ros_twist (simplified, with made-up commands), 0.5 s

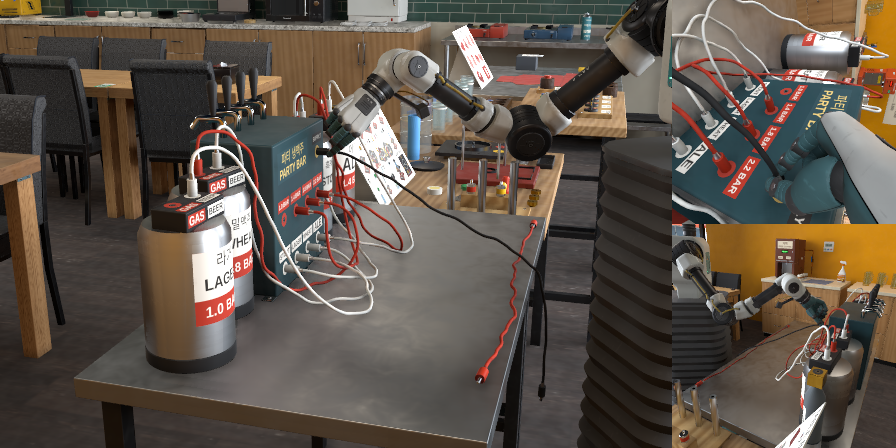R 620 -387 242, 52 -44 -73, 52 84 -14, 0, tips 19 37 125, 17 54 126, 6 45 63, -10 42 56, -22 41 51. Base. Camera 1094 1314 630, -26 -92 -30, -96 27 0

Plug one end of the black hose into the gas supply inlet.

twist: {linear: {x: 0.000, y: 0.000, z: 0.000}, angular: {x: 0.00, y: 0.00, z: 0.00}}
gripper: {position: 0.000}
thumb: {thumb_x: 0.000, thumb_y: 0.000, thumb_z: 0.000}
index: {index_x: 0.000, index_y: 0.000, index_z: 0.000}
middle: {middle_x: 0.000, middle_y: 0.000, middle_z: 0.000}
ring: {ring_x: 0.000, ring_y: 0.000, ring_z: 0.000}
little: {little_x: 0.000, little_y: 0.000, little_z: 0.000}
cmd_vel: {linear: {x: 0.000, y: 0.000}, angular: {z: 0.000}}
